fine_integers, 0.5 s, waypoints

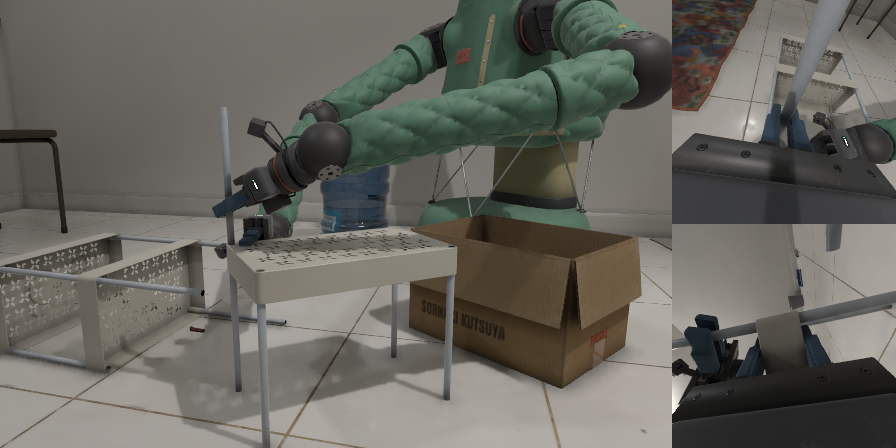R 959 319 249, 54 84 1, 0 1 -100, 46. L 985 291 332, 57 -68 -47, -77 -64 0, 11. Camera 1219 1094 461, -48 -86 -19, -87 49 -1
95875,31873,24887,-15147,4519,-4440,4560,98536,29086,33224,21463,-10041,12944,1089

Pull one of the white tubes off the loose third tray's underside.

95742,31693,24311,-15221,4564,-4420,3555,98590,29109,35034,21409,-10069,13067,39
